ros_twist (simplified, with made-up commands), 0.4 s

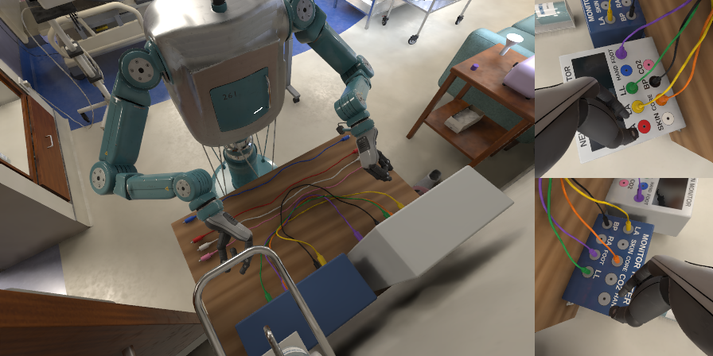R 582 -264 966, 68 -48 -55, 60 80 4, 10, tips 15 29 124, 15 65 126, 6 43 74. L 577 237 964, 65 53 -54, -65 75 -6, 10, tips 15 -29 124, 16 -65 125, 6 -43 74. Base. Camera 728 -239 1582, -45 24 -86, 51 86 -3

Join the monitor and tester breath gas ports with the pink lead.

right_twist: {linear: {x: -0.062, y: -0.039, z: -0.013}, angular: {x: 0.04, y: -0.06, z: -0.71}}
right_gripper: {position: 0.010}
right_thumb: {thumb_x: 0.000, thumb_y: 0.000, thumb_z: 0.000}
right_index: {index_x: 0.000, index_y: -0.003, index_z: 0.001}
right_middle: {middle_x: 0.000, middle_y: 0.000, middle_z: 0.000}
left_twist: {linear: {x: -0.058, y: 0.061, z: -0.016}, angular: {x: -0.04, y: -0.04, z: 0.67}}
left_gripper: {position: 0.010}
left_thumb: {thumb_x: 0.000, thumb_y: 0.000, thumb_z: 0.000}
left_index: {index_x: 0.000, index_y: 0.000, index_z: 0.000}
left_middle: {middle_x: 0.000, middle_y: 0.000, middle_z: 0.000}
cmd_vel: {linear: {x: 0.000, y: 0.000}, angular: {z: 0.000}}
